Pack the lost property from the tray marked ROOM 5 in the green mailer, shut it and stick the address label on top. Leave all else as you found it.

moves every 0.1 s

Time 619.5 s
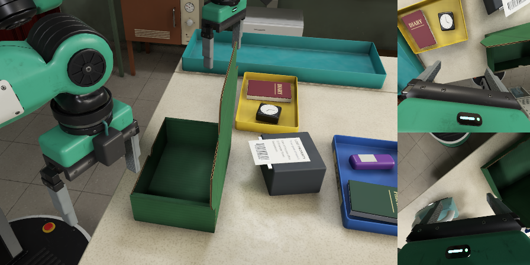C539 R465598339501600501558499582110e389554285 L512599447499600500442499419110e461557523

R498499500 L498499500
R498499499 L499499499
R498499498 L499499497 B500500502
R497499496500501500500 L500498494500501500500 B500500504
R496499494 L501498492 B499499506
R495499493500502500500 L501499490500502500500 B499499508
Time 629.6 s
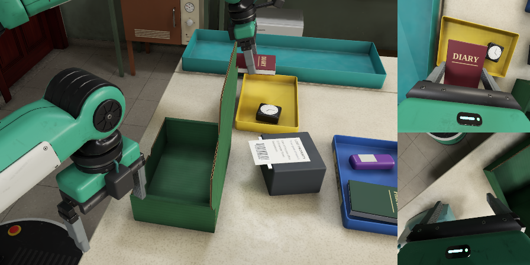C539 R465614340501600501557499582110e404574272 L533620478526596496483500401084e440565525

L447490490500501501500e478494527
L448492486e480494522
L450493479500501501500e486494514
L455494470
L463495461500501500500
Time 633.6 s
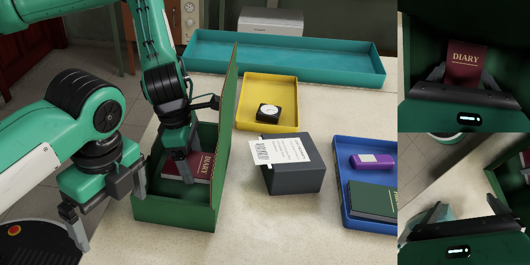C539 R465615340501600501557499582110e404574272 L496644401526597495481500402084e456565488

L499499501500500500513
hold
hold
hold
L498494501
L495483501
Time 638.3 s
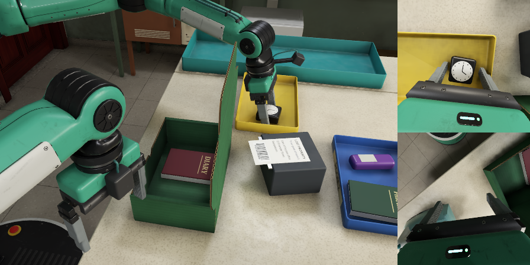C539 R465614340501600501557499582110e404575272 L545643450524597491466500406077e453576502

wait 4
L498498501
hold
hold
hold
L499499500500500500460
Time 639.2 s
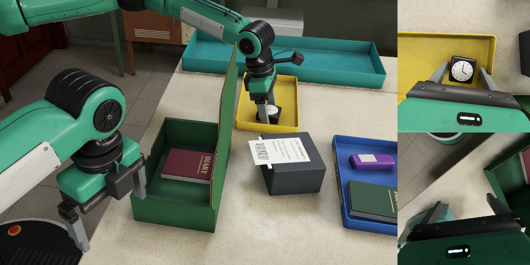C539 R465615340501600501557499582110e404575272 L545643450525597491466500406077e453576502

L499499501500500500460
L499499500500500500460
L498499500500500500460
L498499500500500500490
L499499500500500500490
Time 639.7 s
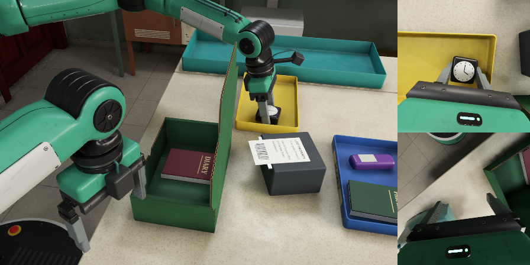C539 R465615340501600501557499582110e404575272 L545643450525597491466500406055e453576502

L499495500500500500490
L499487500
L497474501
L492460502e498482503
L484454503e492475511
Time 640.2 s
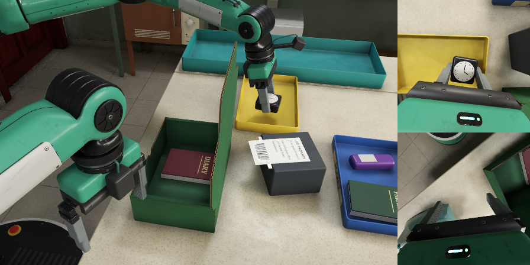C539 R465615340501600501557499582110e404574272 L544634450525597491466500406055e452571504

L474457505500498500500
L464468507500497500500
L456479509500496501500
L451487509500495501500e480490532
L449490508500494501500e479489530
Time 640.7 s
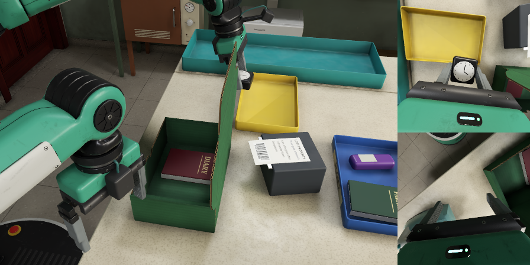C539 R465614340501600501557499582110e404574272 L523619454525596493473500404055e443562519

L449491501500494500500
L451493492500494501500
L457495478500495501500
L465496466
L474498456e514491476
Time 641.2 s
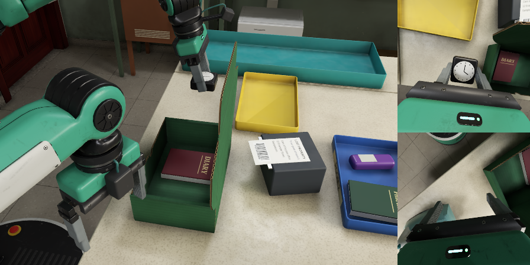C539 R465614340501600501557499582110e404574272 L502616446526596495481500402055e437558525

L483500451e518490467
L488501449e520492462
L490501449e520495459
L490500450e518496459
L490501450e517498457
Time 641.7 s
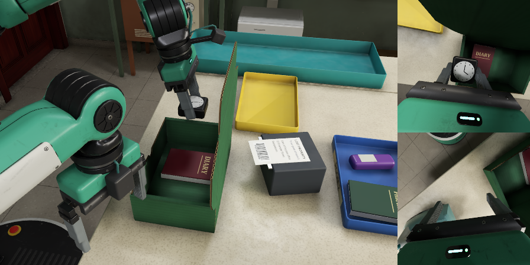C539 R465615340501600501557499582110e404574272 L496617417525597496481501402055e447553506

L490501450e515498457
L490500450e513498455
L490500450e511500454
L490501450e509500453
L490501450
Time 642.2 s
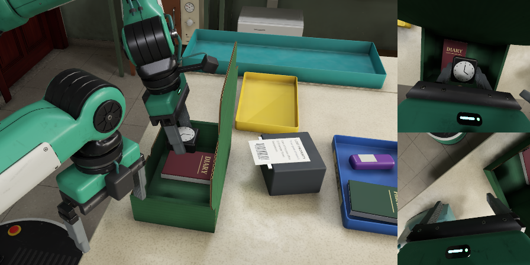C539 R465614340501600501557499582110e404574272 L492618390525597496481501402055e453552483

L490500451499500500500
L492500462
L496500482
L498499497
hold
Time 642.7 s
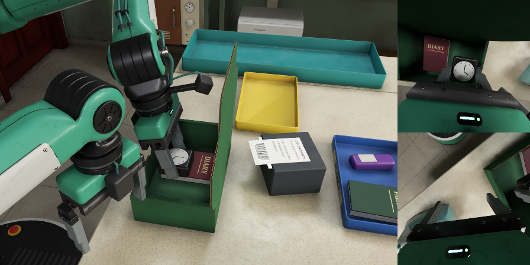C539 R465615340501600501557499582110e404574272 L489618377525597495481500402055e455553469

hold
hold
L506515501e503509495
L512532502e505517494
L510541502
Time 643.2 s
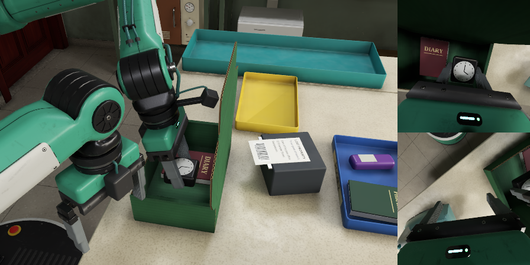C539 R465615340501600501557499582110e404574272 L493627377525597495481500402055e455556468

L505539501
L500533501
L499526501
L499519502
L499513501e501507497
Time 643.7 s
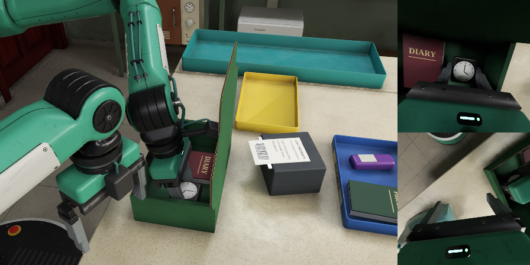C539 R465615340501600501557499582110e404574272 L494642377525597495481500402055e458565466

L499506501
L499501501
hold
hold
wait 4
R499499501500500500460 L499499501500500500512
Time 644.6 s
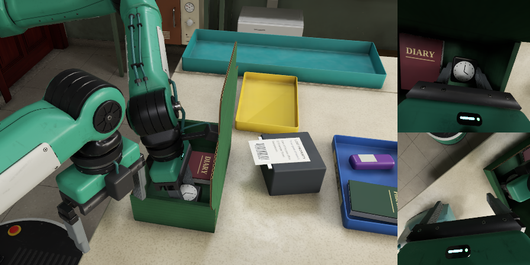C539 R465615340501600501557499582108e404575272 L494644377525597495481500402058e458566466

R499499501500500500460
R499499501500500500460
R499499501500500500468
hold
hold
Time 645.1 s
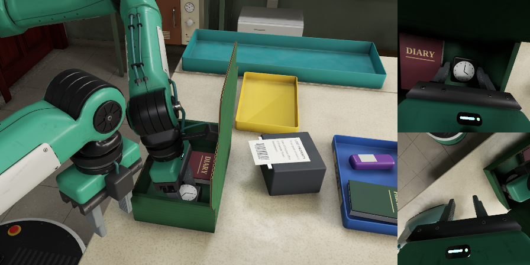C539 R465615340501600501557499582044e404575272 L494644377525597495481500402067e458566466

L498493502
L495482502
L492469503
L488457503e495477506
L487452506e494474507
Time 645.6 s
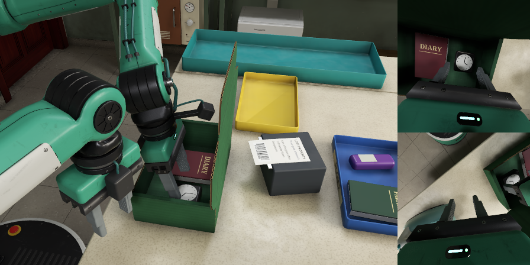C539 R465615340501600501557499582044e404575272 L491632378525597495481500402067e456559469

L489451509500501500500e493475511
L493460513500506500500
L498472514500512500500
L501482515501517501500
L503486517501519500500
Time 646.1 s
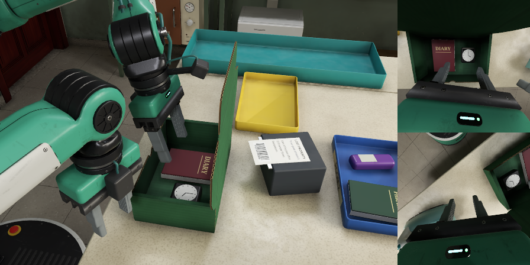C539 R465615340501600501557499582044e404575272 L488613385524597491462501407067e453551478

R500496501501504500500 L504488519501519500500
R503492501504510501500 L504488520501518500500
R505489501506515502500 L504488520500518501500e497502521
R505489501507517502500 L504488520500519501500
R505489502507517502500 L504487520501519500500
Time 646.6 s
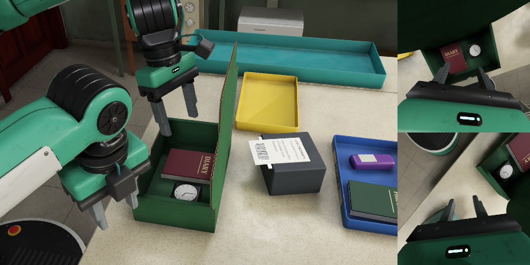C539 R468610340499599510574494567044e403574271 L490607395519597484433501426067e452552490

R505489502507517502500 L504488521501519500500
R506489501507517502500 L504488521501518500500
R506488501507517501500 L504488520500518500500
R506488501507517501500 L504488520500519500500
R506488501507517502500 L504488520501519500500e496502513
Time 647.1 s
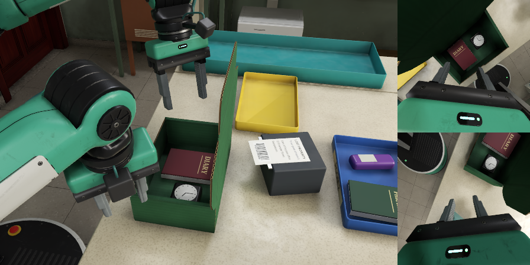C539 R471605340501597523591490540044e402574270 L493601405512597479412501453067e450555500

R506489501507516502500 L504488520501518500500
R506488501507516501500e496497497 L504488520501518500500
R506488501507517501500 L503488520501519500500
R506488501507517502500 L503487521501519500500
R507489500508517502500 L503488521501519501500
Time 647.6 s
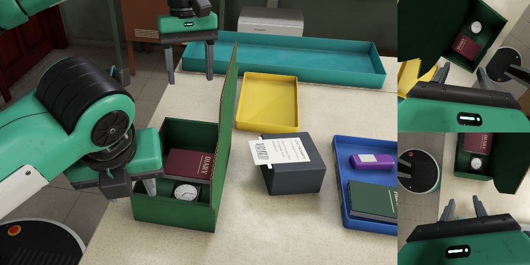C539 R475599341506594535599490509044e400573269 L495595416505597478401501486067e447556507

R507489500508517502500 L504488521501518501500
R507489500507517502500 L504488520500518500500
R507490501507516501500 L503488520500518500500
R508490501507516501500 L503489520501519500500e499499502
R508491501507517502500 L505490519501519500500e500498499
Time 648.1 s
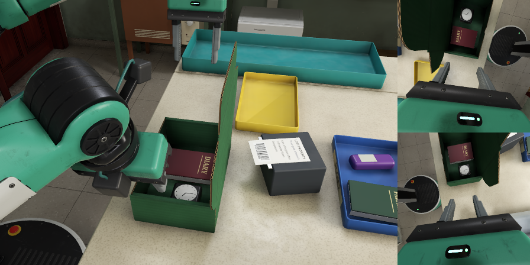C539 R480594341515589544597495477044e398574267 L497589427496598479402501521067e446557511

R509492500507517502500 L507490516501519500500e501500497
R509493500507517502500 L508492513501518500500e504500492
R517493500505509501500 L515494508501511500500
R529494500503496500500 L527496502500498500500
R540497500501486500500 L538500495500487500500
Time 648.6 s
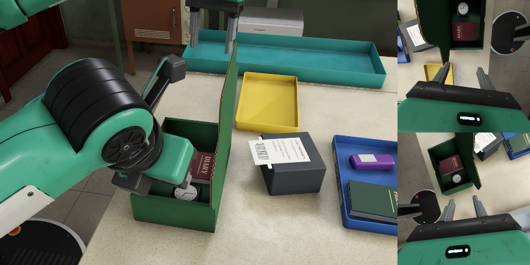C539 R490590340518585550594500466044e401574270 L507586431492598480406500535067e448557507

R546503500500483500500 L545505487500482500500
R536504501500486500500 L536505486500485500500e511499465
R517502501 L517502492
hold
R496497500
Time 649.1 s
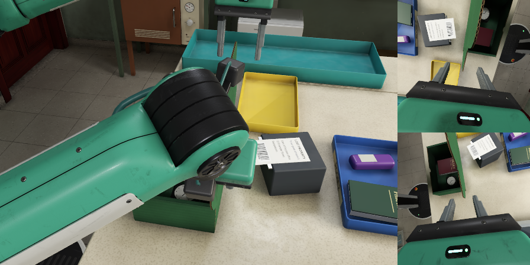C539 R503592340510585552598501481044e414573282 L519588427495598479402499520067e452556495

hold
hold
L501501500
R500500500 L500500499
L499500499
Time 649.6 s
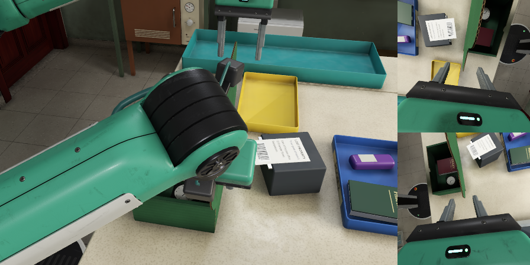C539 R503592340510585552598500480044e414573282 L520588427496598479402500519067e452556495

R498499501500499500500
hold
hold
R500510507500500500482 L496513499500500500460
R501520514 L493525497500499499460
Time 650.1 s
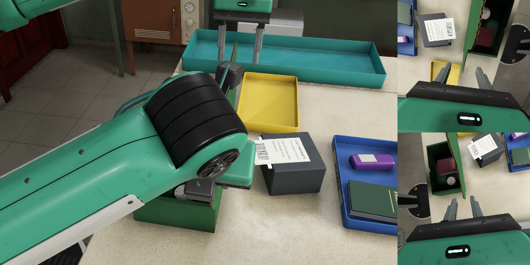C539 R503593341510585552598500481032e414574283 L519590426496598479402500519061e452557495

R502522516 L494529496500499500464
R501517513 L496522496500500500500
R499510507 L498512497
L498503499
hold
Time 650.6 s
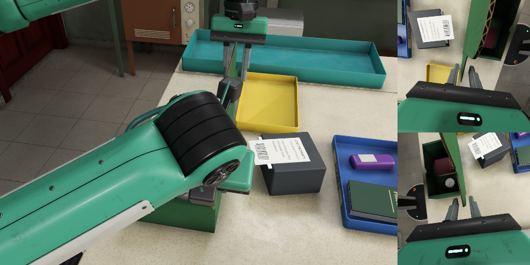C539 R504601346510585552598500481026e415578284 L518600425496598480402500519025e453562498

R499499501
hold
hold
hold
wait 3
R498497500 L498498501
